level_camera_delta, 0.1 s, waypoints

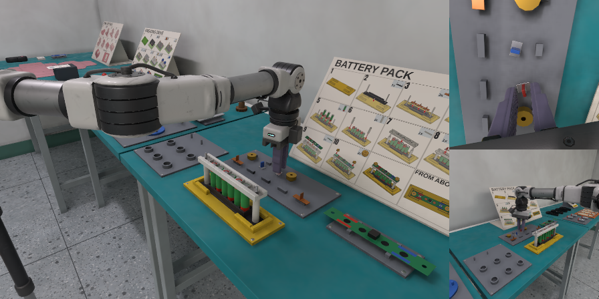R 136 384 671, 0 100 1, 59 -1 81, 18. Base. Camera 409, -1 45 89, 100 1 0

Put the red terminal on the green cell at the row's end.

R500500500500500500482
